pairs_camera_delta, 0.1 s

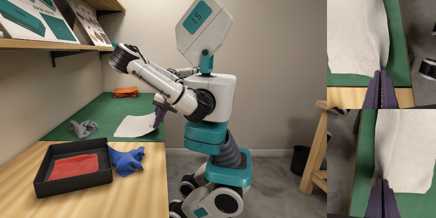R -47 9 1201, -38 91 17, -92 -36 -13, 2. L -41 88 948, -39 84 39, 92 36 13, 3. Base. Camera 443, 2 -95 -31

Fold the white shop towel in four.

R: position x=+16 y=+12 z=+5 rotation rx=+0.4 ry=+0.8 rz=-2.5 grip=-2 | L: position x=+14 y=+12 z=+6 rotation rx=-0.1 ry=+0.9 rz=-2.8 grip=+3 | base forward=+0 left=+0 turn_left=+0.0
